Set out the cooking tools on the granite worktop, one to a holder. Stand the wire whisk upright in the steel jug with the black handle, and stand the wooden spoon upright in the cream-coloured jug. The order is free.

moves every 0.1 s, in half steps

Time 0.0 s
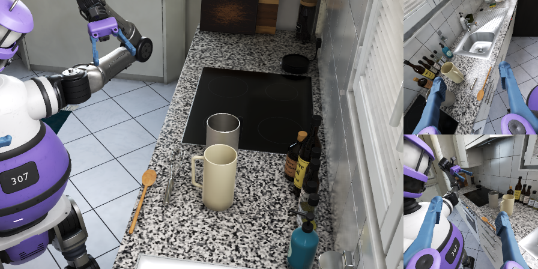C537 R381680490557507582573541446100e309745441 L440686582541550424410510457100e445719668

hold
L509512493504500500500
L523530482510502503500
L536548475520504506500
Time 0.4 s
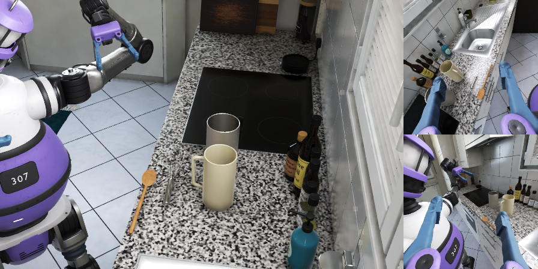C537 R381680490557507582573541446100e309745441 L443690580540555426409510459100e446720667

L542560469530506506500
L545564467536506507500
L543568467536508507500
L540570469535508509500
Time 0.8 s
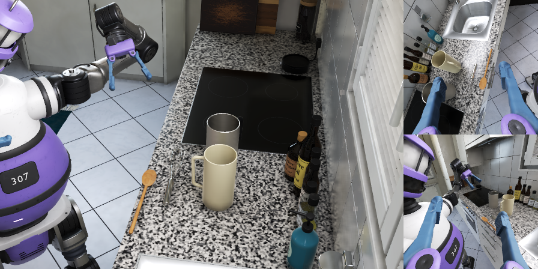C537 R381680490557507582573541446100e309745441 L453705573532574441407515468100e450717664

L538568471537506509496
L538568471538506507500
L536570471536506507484
L534570473536506507500
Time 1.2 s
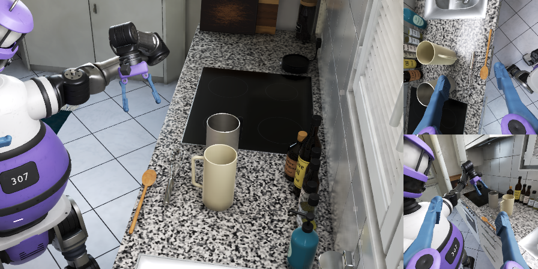C537 R381680490557507582573541446100e309745441 L461720566524590463404516477084e461714654

L532570474536508507487
L532570476535508509500
L530570478536506507490
L528568480536506507500
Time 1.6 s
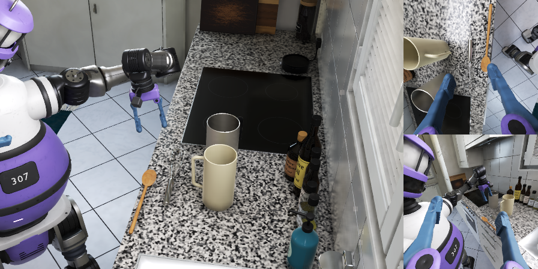C537 R381680490557507582573541445100e309745441 L468736561517598488402515487062e473719639

Re500500500 L523564482534506507500e529516442
Re500500500 L521562484532506506500e519494457
Re500500500 L521562486534508507500e517484459
Re500500500 L523566490536508507500e517484455
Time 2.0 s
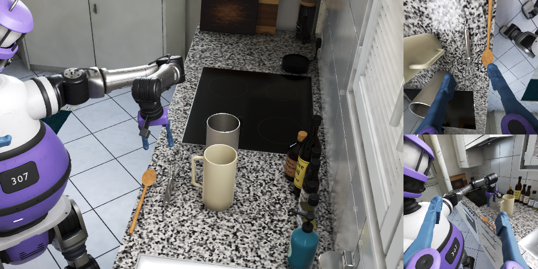C537 R381680490557507582573541446100e309745441 L473750558511599513401511496062e479720627

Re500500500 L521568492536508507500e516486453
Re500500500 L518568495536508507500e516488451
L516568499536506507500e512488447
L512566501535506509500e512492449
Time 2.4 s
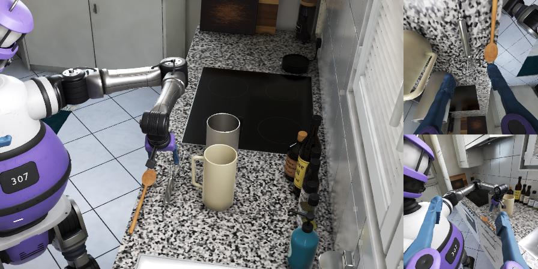C537 R381680490557507582573541446100e309745441 L477765557507592539400506504062e482717616

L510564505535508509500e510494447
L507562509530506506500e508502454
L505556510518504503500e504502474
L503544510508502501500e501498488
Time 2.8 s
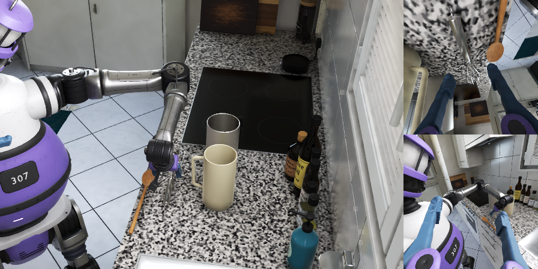C537 R382680490557507582573541446100e309745442 L478777559505583556400500508062e484717607

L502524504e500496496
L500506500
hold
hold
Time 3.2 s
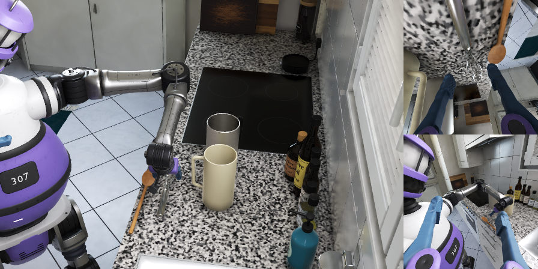C537 R381680490557507582573541446100e309745441 L479779559505583556400500508062e484716606

L497512486500502502500e501498482
L494528471500504502493e503494464
L493542461500504500500e502496448
L493550459500504500482e502512448
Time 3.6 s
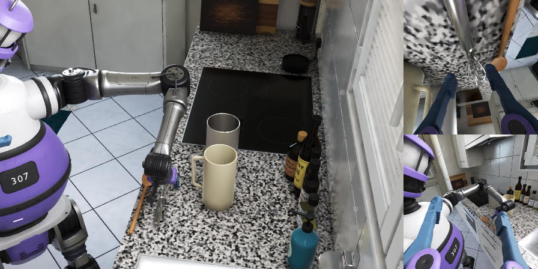C537 R381680490557507582573541446100e309745441 L477786553506583556401500511050e484715599

L494548467498504500500e499520456
L496544480498504500493e498512468
L497534492e499512484
L498522496
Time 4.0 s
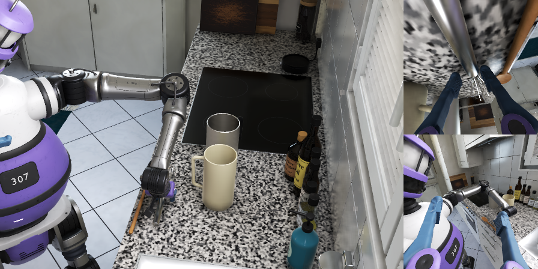C537 R381680490557507582573541446100e309745441 L477795549507583556401500513037e484719592

L500514500
hold
L500500500
L500498500500500500463
hold
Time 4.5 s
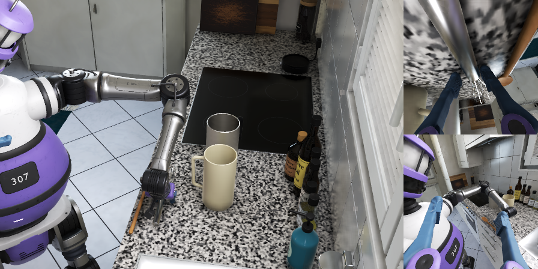C537 R381680490557507582573541446100e309745441 L477796549507583555401500513037e484720591

L500500500
hold
hold
hold
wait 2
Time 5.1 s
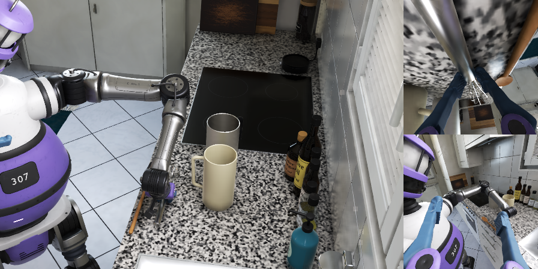C537 R381680490557507582573541446100e309745441 L477796549507583556401500513019e484720591

L500472500498498498500
L502442500496496498500
L504416500487492493500
L508400503479486486500
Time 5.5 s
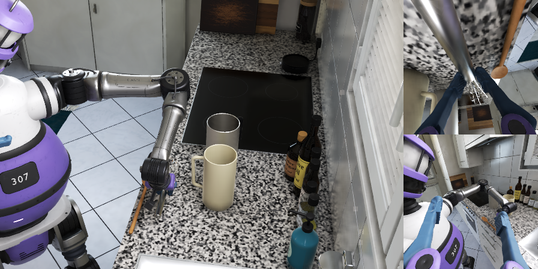C537 R381680490557507582573541446100e309745441 L477785549508585551401503510019e484715597

L512392505475482484500
L515394507475480484500
L519396508473480484500e489472559
L523396508473480484500e488472555
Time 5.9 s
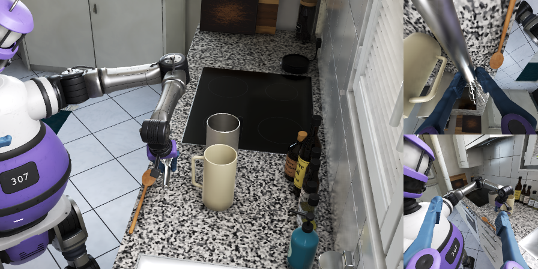C537 R381680490557507582573541446100e309745441 L480761550513593534402516493019e482709611

L525398510473480484500
L527402512473480484500
L531404514473480484500
L535406515473480482500
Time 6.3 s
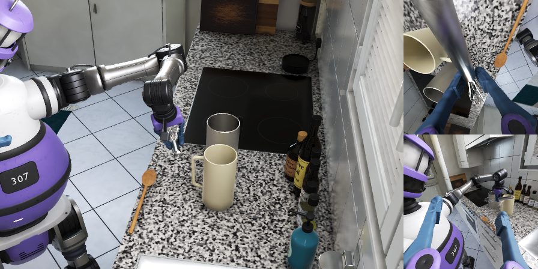C537 R381680490557507582573541446100e309745441 L487739553521596516407524474019e480706621

L535410517473480482500
L537416519473482484500e485488533
L540422523473482484500
L542426523473480482500
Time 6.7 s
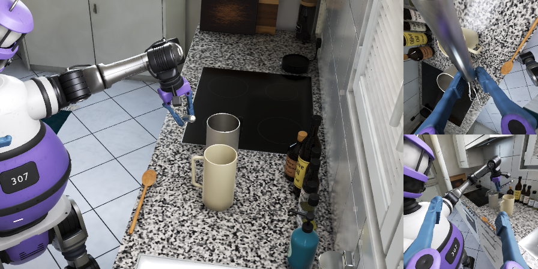C537 R381680490557507582573541446100e309745441 L495720557532595500415528455019e477704628

L544434525473480482500
L546440528471480482500
L548448530471480482500
L546456530473482484500
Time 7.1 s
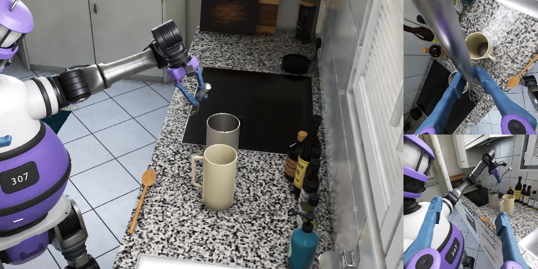C537 R381680490557507582573541446100e309745441 L505707563545588486427527437019e474707634

L538470527481486487500
L530482522487490491500
L517490511492494495500
hold
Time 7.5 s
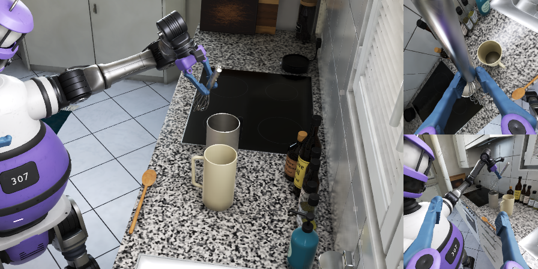C537 R381680490557507582573541446100e309745441 L512702568552583480434524428019e473709638

L500500500
hold
L504500502
L521500516494496500500
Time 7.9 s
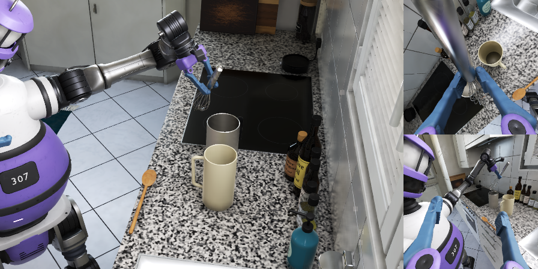C537 R381680490557507582573541446100e309745441 L513702568552583480435524428019e473710638

L543500535486492497500
L562508555480488496500
L571522568474484496500
L569538571472480494500
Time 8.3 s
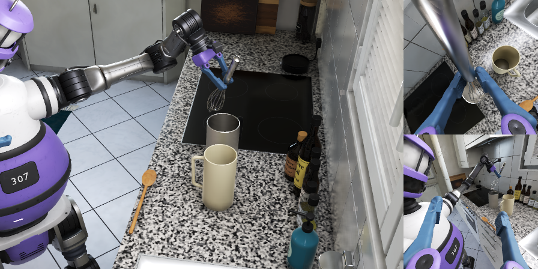C537 R381680490557507582573541446100e309745441 L526706580557578472443512419019e469717645

L557554569472480494500e458564551
L540570555476484494500e454570547
L525582540481490492500e448570544
L506588525485494487500e438574543
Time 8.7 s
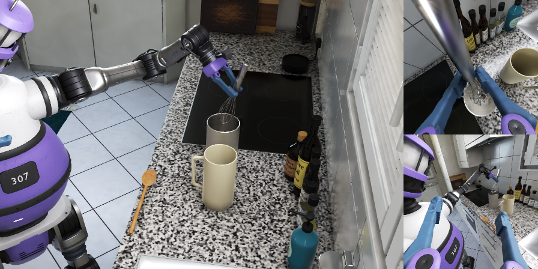C537 R382680490557507582573541446100e309745441 L534722592564569466453501412019e459732656

L491588515487498481500
L483586511488500479500
L485588509487500481500e422566528
L492578503491502487500e441552515
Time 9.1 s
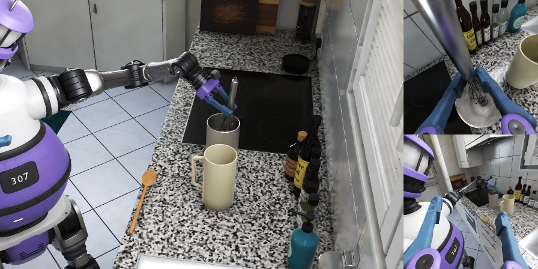C537 R381680490557507582573541446100e309745441 L531741594574555461453500411019e442748664

L500564498496502494500e463530507
L504546496e484514503
L502528498500500500515
L500514500
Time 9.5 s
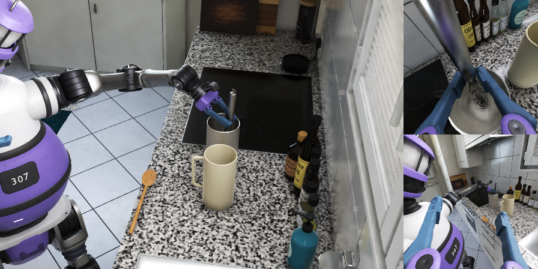C537 R381680490557507582573541446100e309745441 L532750593574554460453500412031e437752665

hold
hold
hold
hold
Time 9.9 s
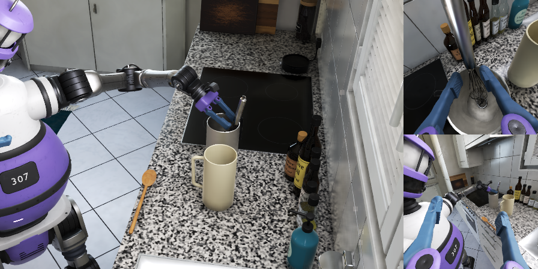C537 R381680490557507582573541446100e309745441 L532750593574554460453500412034e437752665

hold
L476486504502502500500
L450474504504504502500
L431472491512514507500e489494507
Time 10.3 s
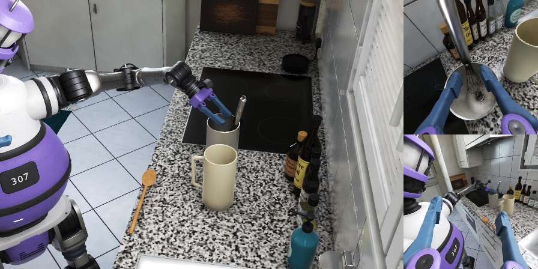C537 R381680490557507582573541446100e309745441 L524747594572556460451501413034e434752666

L422478472519522510500e504484504
L423488456523526512500e518472503
L426496448525528514500e532466498
L426502440525530514500e543464493
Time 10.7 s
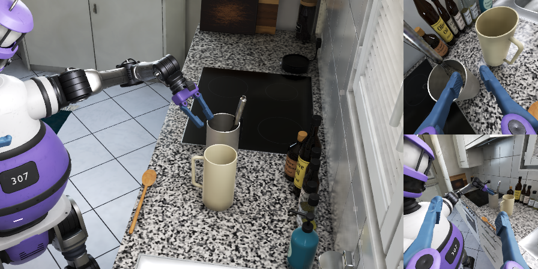C537 R381680490557507582573541446100e309745441 L508744584559569457434510426034e437747667

L425506434523530512510e547460488
L425512426523530512500e558454478
L424516422525528514519e571446469
L424522420525528514500e575440458
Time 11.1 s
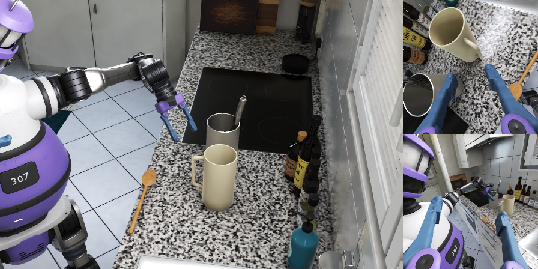C537 R381680490557507582573541446100e309745441 L491747568543581461418516444054e450737662

L426524418523528514508e576434450
L428528418523528512500e577432438
L430534420523528512500e574434421
L434538421523528514500
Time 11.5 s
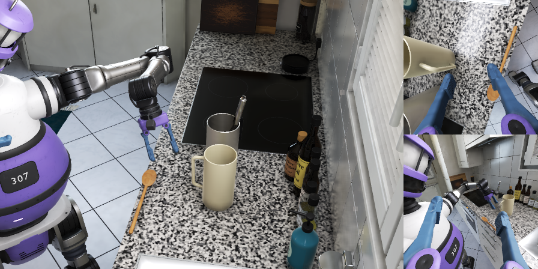C537 R381680490557507582573541446100e309745441 L475754550527591469407516466062e467722648

L438540423523528514500
L440544425521528514500
L445550432521528514500
L452554440523530512500
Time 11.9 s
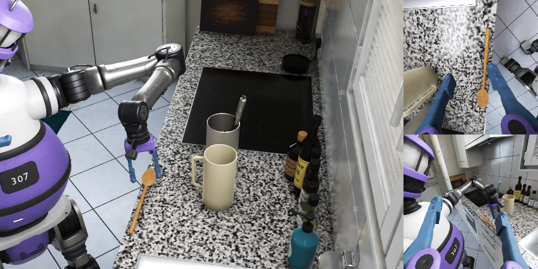C537 R381680490557507582573541446100e309745441 L462765535513598482401511489062e479708624

L458556447523530512500
L465558457521528514500
L472560468519526512500
L484556479515520509500
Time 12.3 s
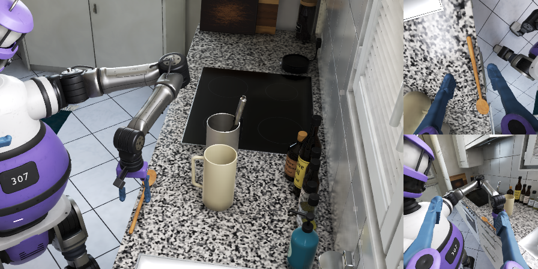C537 R381680490557507582573541446100e309745441 L455778526502600497401502510062e483706602

L491550489510512505500
L496530498
hold
hold
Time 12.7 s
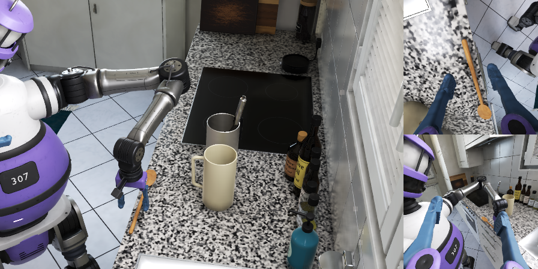C537 R381680490557507582573541446100e309745441 L454783525500600500401500514062e483708597

hold
hold
L500500498500500502500
L500512500
L502534500500500500500
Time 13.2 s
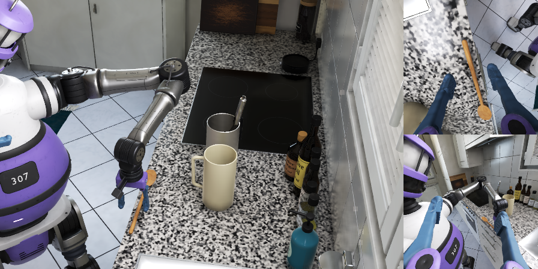C537 R381680490557507582573541446100e309745441 L455784525500600500401500514062e484709597

L502552502500500500479
L502556502
L502550502500500500467
L500538500e501508490
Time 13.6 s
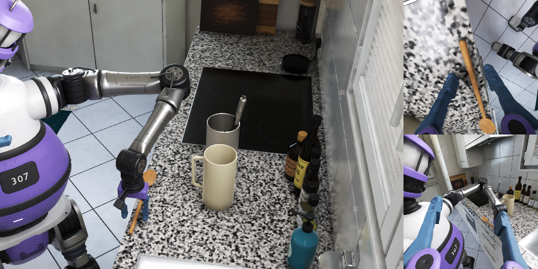C537 R381680490557507582573541446100e309745441 L455795526500600500401500514038e484714595

L500524500
L500510500
hold
hold
L500504500500500500490
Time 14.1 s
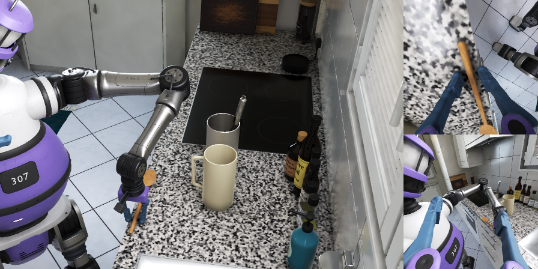C537 R381680490557507582573541446100e309745441 L455798526500600500401500514029e484714594

L500504500500500500490
L500504500500500500490
L500504500500500500490
L500502500500500500490
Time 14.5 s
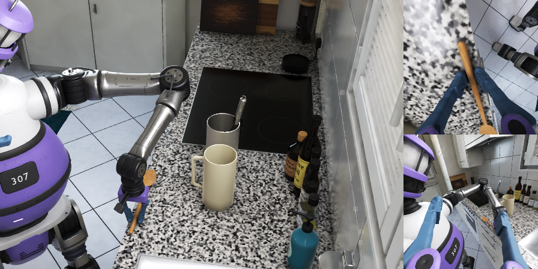C537 R381680490557507582573541446100e309745441 L455798526500600500401500514017e484714594

L500502500500500500492
L500502500500500500494
L500502500500500500494
L500502500500500500494
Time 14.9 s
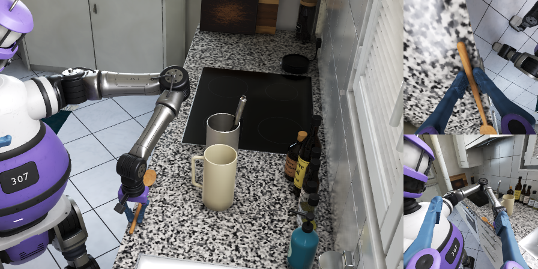C537 R381680490557507582573541446100e309745441 L455798526500600500401500514011e484714594

hold
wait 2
L500474500
L502442500
L504414498
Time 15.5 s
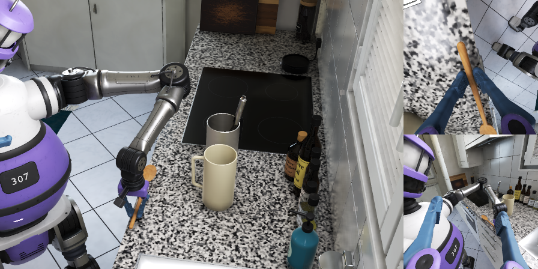C537 R381680490557507582573541446100e309745441 L455790526500600500401500514011e484712596

L506398498
L510392499e494460520
L512390499498500498500e492458519
L516392497490496495500e492466529
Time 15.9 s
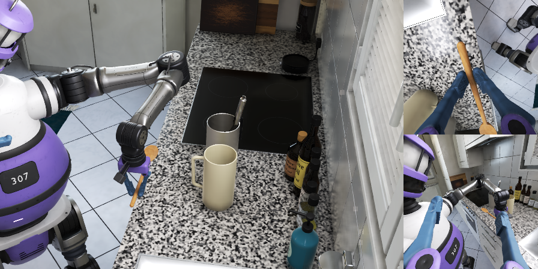C537 R381680490557507582573541446100e309745441 L458766525501600498401501513011e483704601

L520394496482492495500e491474539
L527394494477488492500e489476541
L531394492473486490500
L533394492471486488500
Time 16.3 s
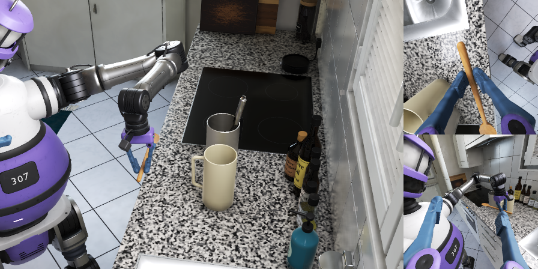C537 R381680490557507582573541446100e309745441 L464742524508597479400509503011e480699610

L537396493471486488500
L541398493469486488500
L545402493467486487500
L549404494467484487500e490494531
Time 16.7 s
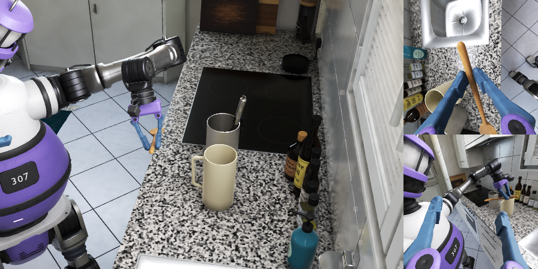C537 R381680490557507582573541446100e309745441 L473720522520588458402517489011e479698618

L550410496467484487500e490496529
L554416498467486487500e492504527
L556422500467486487500
L558430502467484487500
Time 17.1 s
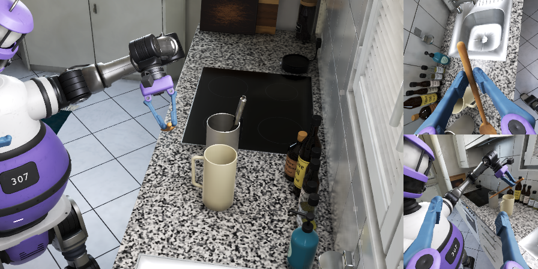C537 R381680490557507582573541446100e309745441 L485702522534573441406521473011e477698624

L560436505467484487500
L562446507467486487500
L562456509469486488500
L553468510477488490500
